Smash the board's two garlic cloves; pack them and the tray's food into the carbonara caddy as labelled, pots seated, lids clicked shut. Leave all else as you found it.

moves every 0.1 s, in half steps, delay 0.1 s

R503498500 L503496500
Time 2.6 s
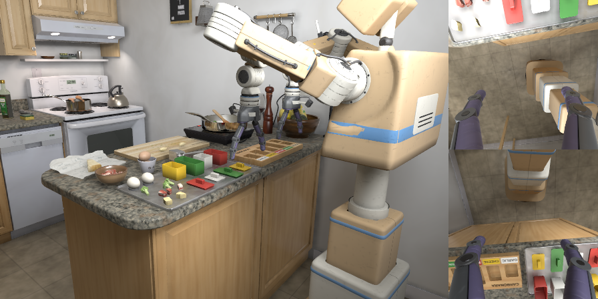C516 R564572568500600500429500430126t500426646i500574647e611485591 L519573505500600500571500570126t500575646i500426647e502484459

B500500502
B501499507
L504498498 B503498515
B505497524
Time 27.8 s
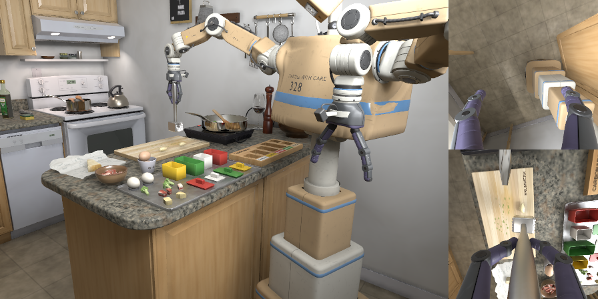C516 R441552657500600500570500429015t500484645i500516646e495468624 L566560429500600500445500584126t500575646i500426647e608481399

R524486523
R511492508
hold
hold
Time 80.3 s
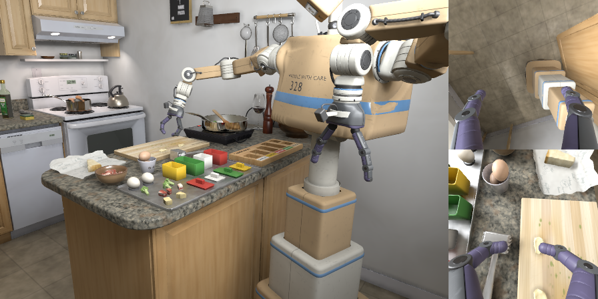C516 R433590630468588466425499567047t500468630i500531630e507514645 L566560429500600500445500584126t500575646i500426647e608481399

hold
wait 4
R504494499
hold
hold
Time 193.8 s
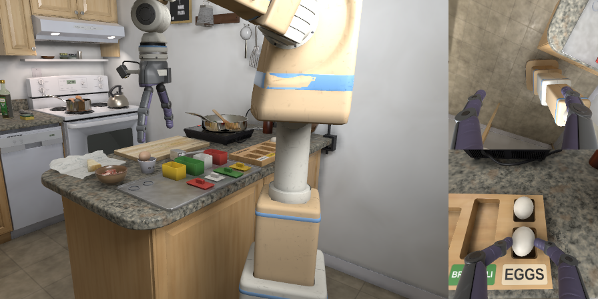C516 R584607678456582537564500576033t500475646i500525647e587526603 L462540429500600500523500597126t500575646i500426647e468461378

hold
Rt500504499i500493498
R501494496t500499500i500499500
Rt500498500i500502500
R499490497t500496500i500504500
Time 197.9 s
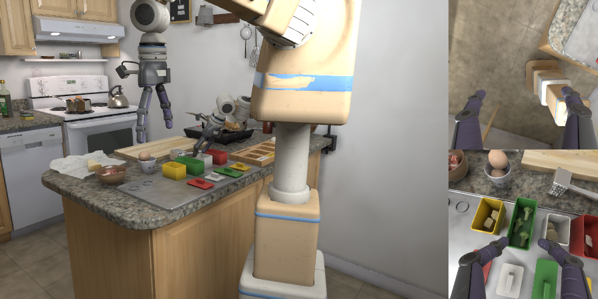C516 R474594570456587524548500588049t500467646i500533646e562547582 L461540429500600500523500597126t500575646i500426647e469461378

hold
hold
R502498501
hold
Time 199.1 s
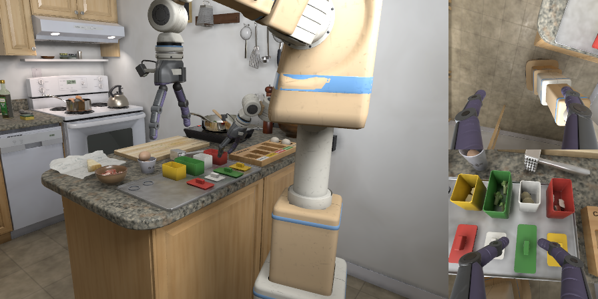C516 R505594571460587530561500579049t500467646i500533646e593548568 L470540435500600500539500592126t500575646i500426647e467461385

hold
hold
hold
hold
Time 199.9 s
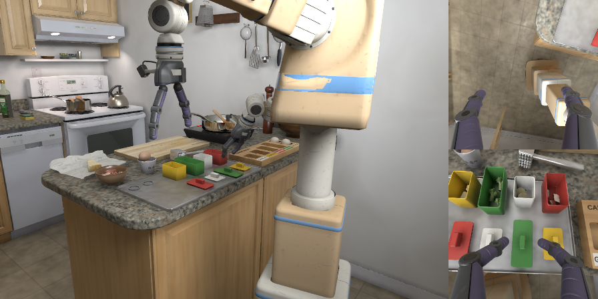C516 R505594571461587531562500578049t500467646i500533646e593548569 L469540435500600500539500592126t500575646i500426647e467461384

hold
R503518497t500504500i500495500
R503538497
R503552497t500504500i500495500
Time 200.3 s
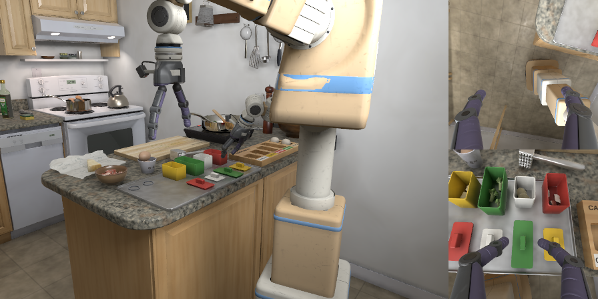C516 R504597571461587531562500578046t500469646i500531646e593548569 L469540435500600500539500592126t500575646i500426647e467461384

R503554497t500504500i500495500
R503552497t500504500i500495500
R501542498t500504500i500495500
R501522498t500504500i500495500
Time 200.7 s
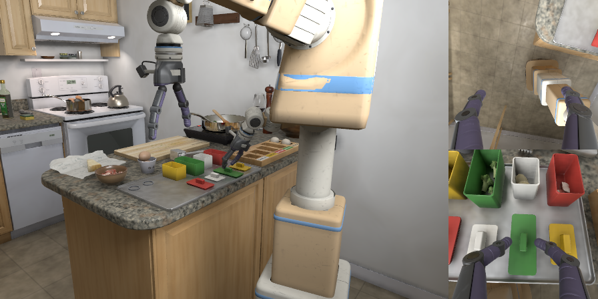C516 R504608571461587531562500578035t500474646i500525646e593549567 L469540435500600500539500592126t500575646i500426647e467461384

R503506499t500504500i500495500
Rt500504500i500495500
Rt500504500i500495500
Rt500504500i500495500
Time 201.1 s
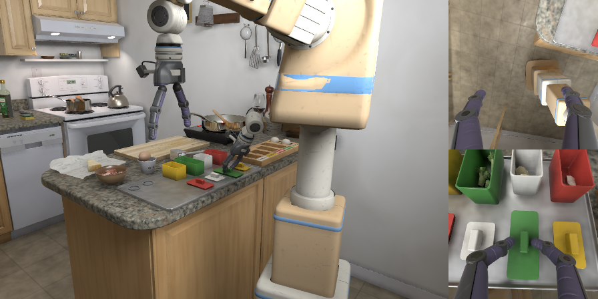C516 R504611571461587531562500578026t500478646i500521646e593549566 L469540435500600500539500592126t500575646i500426647e467461384

Rt500504500i500495500
Rt500504500i500495500
Rt500504500i500495500
Rt500504500i500495500
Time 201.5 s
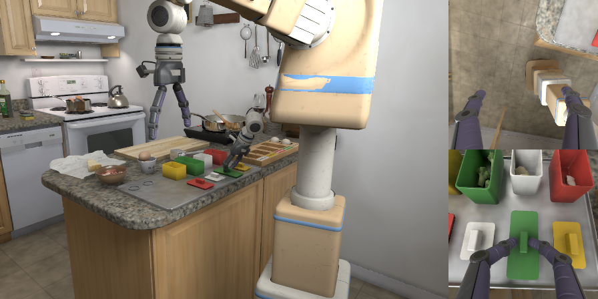C516 R504611571461587531562500578016t500483646i500515647e593549566 L469540435500600500539500592126t500575646i500426647e467461384

Rt500504500i500495500
Rt500504498i500492497
Rt500514494i500478489
Rt500523488i500467479
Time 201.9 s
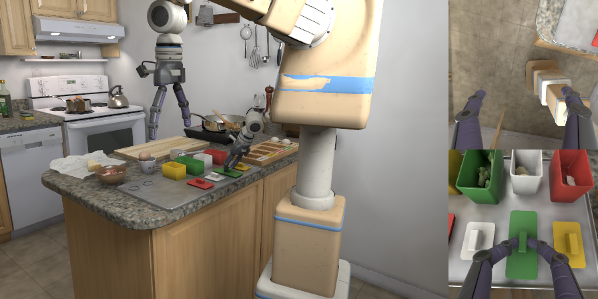C516 R504611571461587531562500578009t500486646i500512647e593549566 L469540435500600500539500592126t500575646i500426647e467461384

Rt500525487i500465477
Rt500525486i500464477
R503494499
R503484499
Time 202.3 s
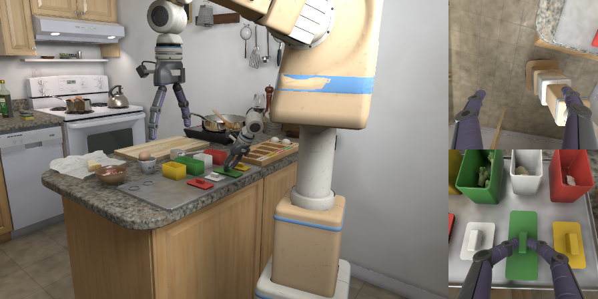C516 R504610571461587531562500578007t500487645i500511646e593549566 L469540435500600500539500592126t500575646i500426647e467461384

R500470500t500524487
R497454501
R495440502
R486432502
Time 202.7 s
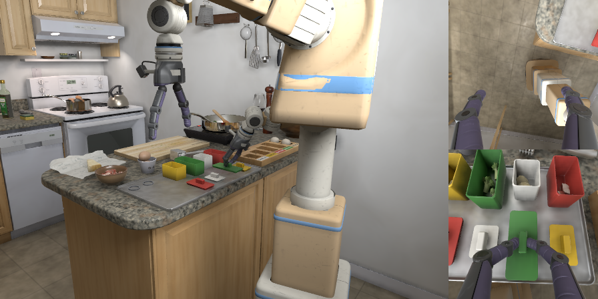C516 R504604571461587531562500578007t500487645i500511646e593549567 L469540435500600500539500592126t500575646i500426647e467461384

R470428504
R447450506
R430476508
R421490510
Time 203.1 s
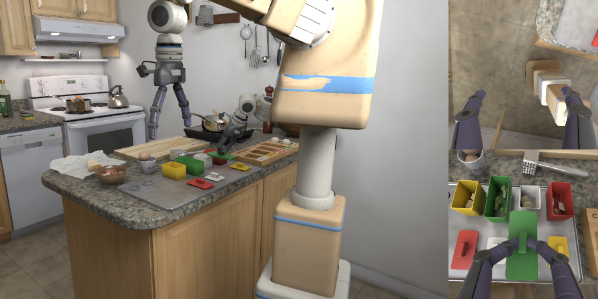C516 R493592572461587531562500578007t500487645i500511646e583550564 L469540435500600500539500592126t500575646i500426647e467461384

R422492511
R435494508501500503500
R449494505
R472496503
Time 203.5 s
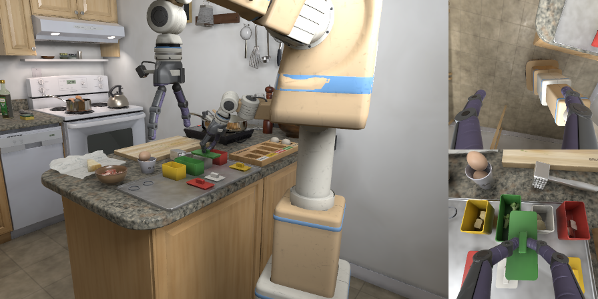C516 R479592574461587531562500578007t500487645i500511646e569549561 L469540435500600500539500592126t500575646i500426647e467461384

hold
hold
hold
hold
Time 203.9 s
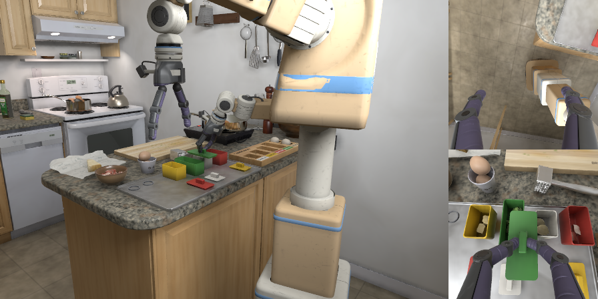C516 R478591574461587531562500578007t500487645i500511646e568548561 L469540435500600500539500592126t500575646i500426647e467461384

hold
hold
R503498503
R505500504
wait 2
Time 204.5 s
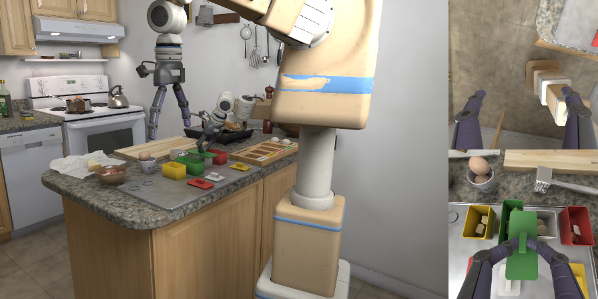C516 R478592575461587531562500578007t500487645i500511646e569549561 L469540435500600500539500592126t500575646i500426647e467461384

hold
R486498502503500495500
R467498505505502489500
R449498505507502485500
R443500505508502484500
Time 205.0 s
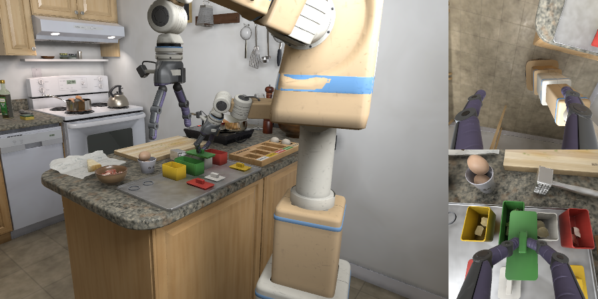C516 R473592576465588533563495578007t500487645i500511646e559545560 L469540435500600500539500592126t500575646i500426647e467461384

R454506503507500485500
R476514500507500490500
R493518501505500494500
R499516502501500498500e486490498
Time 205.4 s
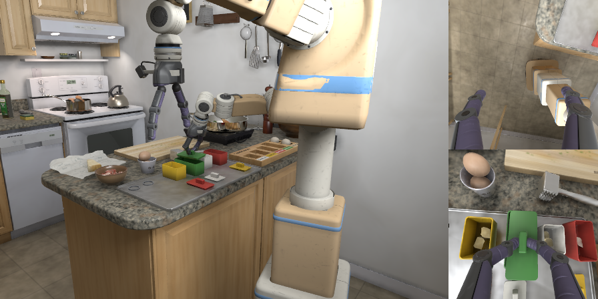C516 R465595576474589538562485577007t500487645i500511646e548540558 L468540435500600500539500592126t500575646i500426647e467461384

R496510498
R489504499498500504500
R495504502492500512500
R505508504488498521500
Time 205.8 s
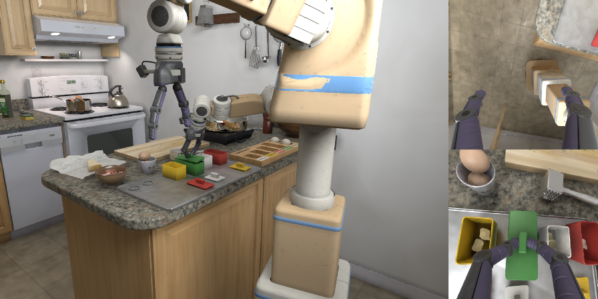C516 R463597576473589538562486577007t500487645i500511646e547539558 L469540435500600500539500592126t500575646i500426647e467461384

R513512506488498521500
R511512505492500516500
R507520503
R505530503499500502500
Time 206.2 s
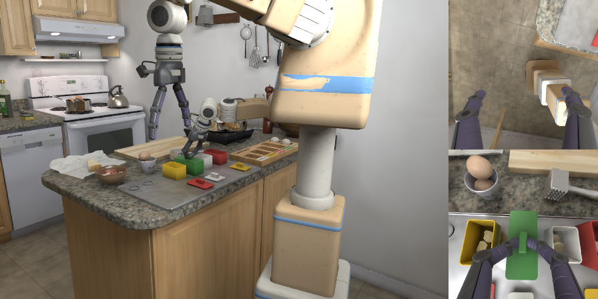C516 R463599576461587531563500578007t500487645i500511646e554544558 L469540435500600500539500592126t500575646i500426647e467461384

R505530503
hold
R507528503
hold
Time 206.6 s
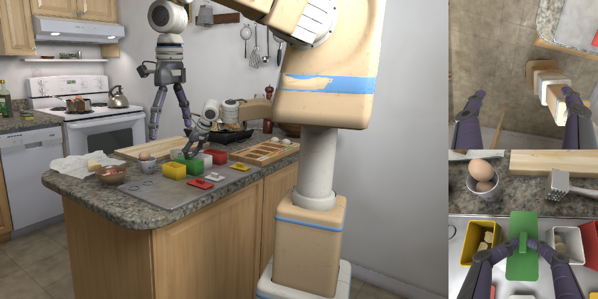C516 R463599576460586531563501578007t500488644i500511645e554544557 L469540435500600500539500592126t500575646i500426647e467461385

hold
R507510503
R507492503
R507474503
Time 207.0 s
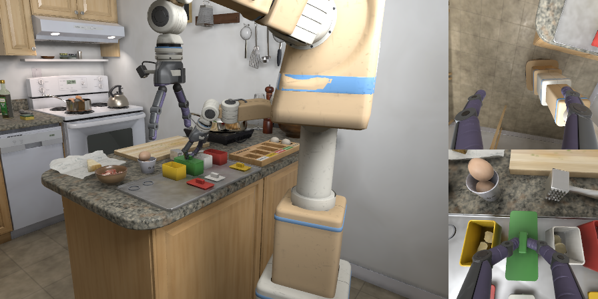C516 R463599577461587531562500578007t500487645i500511645e554544557 L468540435500600500539500592126t500575646i500426647e467461385

R507452503
R512424503
R519410511
R541430536
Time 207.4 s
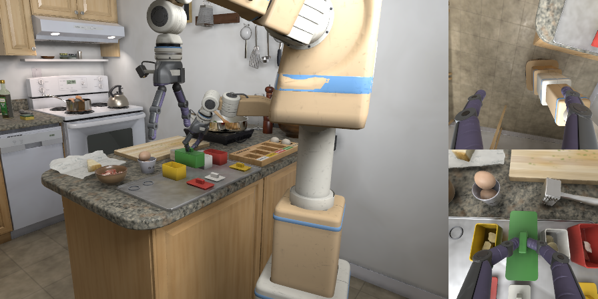C516 R465586578461587531563500578007t500487645i500511646e556544559 L469540435500600500539500592126t500575646i500426647e467461384

R564464562
R579486578
R583494582
R585498583
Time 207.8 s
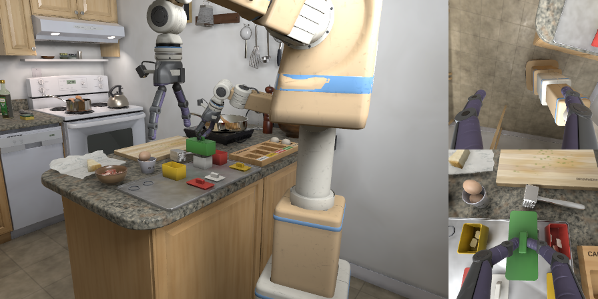C516 R477582590461587530562501578007t500487645i500511646e564547560 L469540435500600500539500592126t500575646i500426647e467461384

R584498580
R580498579
R582498580
R580498579
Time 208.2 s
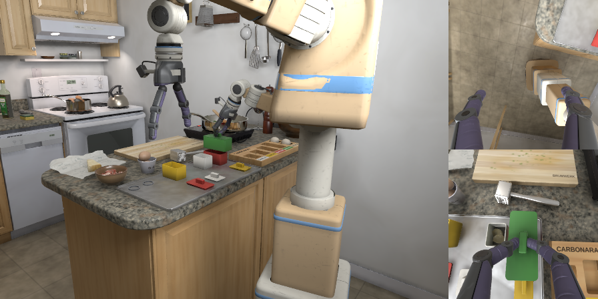C516 R496582609461587530562501578007t500487645i500511646e571551552 L469540435500600500539500592126t500575646i500426647e467461384

R582498580
R577500573
R573502571
R570504567
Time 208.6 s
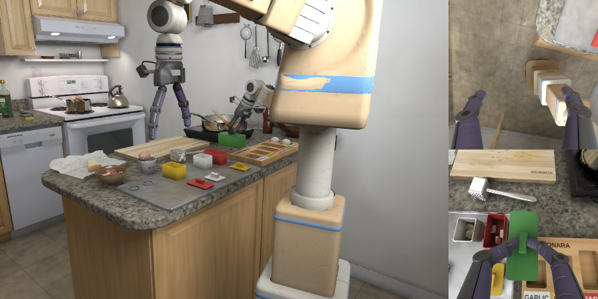C516 R513583625461587530562501578007t500487645i500511646e565550549 L469540435500600500539500592126t500575646i500426647e467461384

R568504567
R570504567
R570504567e498486556
R570504567e507486561
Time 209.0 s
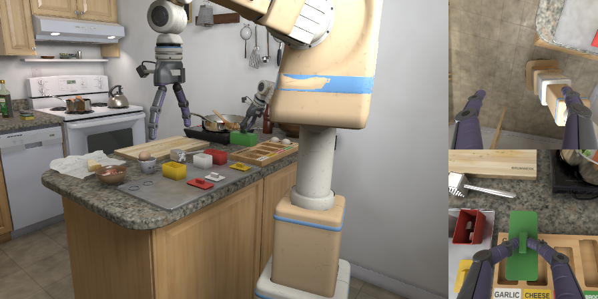C516 R526585639461587530562501578007t500487645i500511646e561547557 L469540435500600500539500592126t500575646i500426647e467461384

R570504567
R571504566
R568504562
R569504565
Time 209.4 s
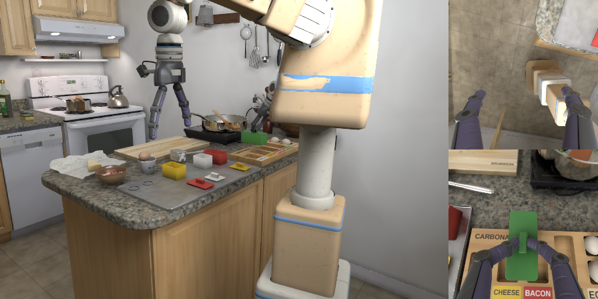C516 R541586653461587530562501578007t500487645i500511646e564543569 L469540436500600500539500592126t500575646i500426647e467461384

R569504565
R563504555
R552502546
R530498525
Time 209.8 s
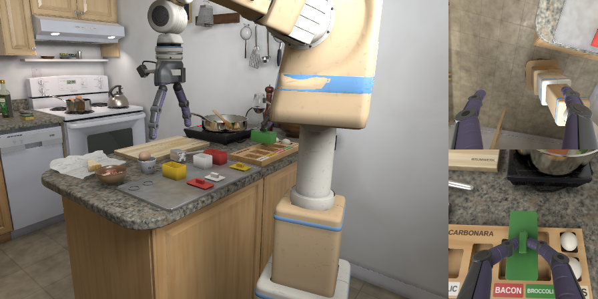C516 R553588665461587530562501578007t500487645i500511646e572539581 L469540436500600500539500592126t500575646i500426647e467461384

hold
hold
hold
R502496496
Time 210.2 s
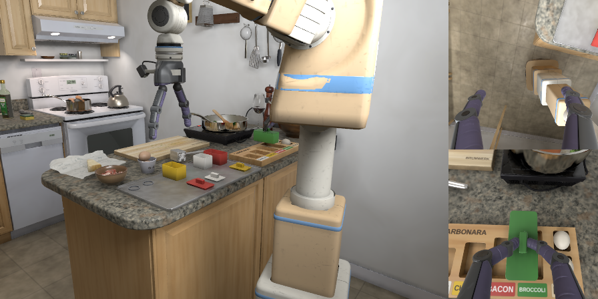C516 R554588666461587531563500578007t500487645i500511646e573538582 L469540436500600500539500592126t500575646i500426647e467461384

hold
hold
hold
hold
hold
